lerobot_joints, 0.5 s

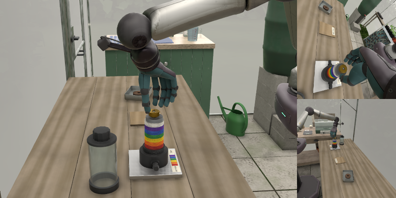R joints -52 50 -36 65 0 96 130, 523 205 182, 0 1 -100, -34 -94 -1, 40, tips 15 19 124, 21 74 125, 4 74 125, -12 75 122, -27 77 109. Torso joints 737. Base. Camera 424 1017 499, 13 -93 -35, -99 -13 0
{"j1.pos": -51.7, "j2.pos": 50.3, "j3.pos": -36.2, "j4.pos": 65.3, "j5.pos": 0.2, "j6.pos": 96.1, "j7.pos": 130.1, "grip.pos": 41, "thumb_x.pos": 14.7, "thumb_y.pos": 19.3, "thumb_z.pos": 124.2, "index_x.pos": 21.1, "index_y.pos": 74.1, "index_z.pos": 125.1, "middle_x.pos": 3.6, "middle_y.pos": 74.1, "middle_z.pos": 125.2, "ring_x.pos": -12.3, "ring_y.pos": 75.0, "ring_z.pos": 121.7, "little_x.pos": -27.3, "little_y.pos": 76.9, "little_z.pos": 109.1, "t1.pos": 736.8, "forward.pos": 0.0, "left.pos": 0.0, "turn_left.pos": 0.0}

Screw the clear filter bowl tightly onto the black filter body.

{"j1.pos": -57.0, "j2.pos": 40.0, "j3.pos": -30.5, "j4.pos": 78.7, "j5.pos": -19.9, "j6.pos": 62.9, "j7.pos": 93.2, "grip.pos": 92, "thumb_x.pos": 14.7, "thumb_y.pos": -4.8, "thumb_z.pos": 124.2, "index_x.pos": 21.1, "index_y.pos": 98.5, "index_z.pos": 125.1, "middle_x.pos": 3.6, "middle_y.pos": 98.7, "middle_z.pos": 125.2, "ring_x.pos": -12.4, "ring_y.pos": 99.2, "ring_z.pos": 122.0, "little_x.pos": -27.7, "little_y.pos": 98.5, "little_z.pos": 105.4, "t1.pos": 736.8, "forward.pos": -0.1, "left.pos": -0.1, "turn_left.pos": 0.0}
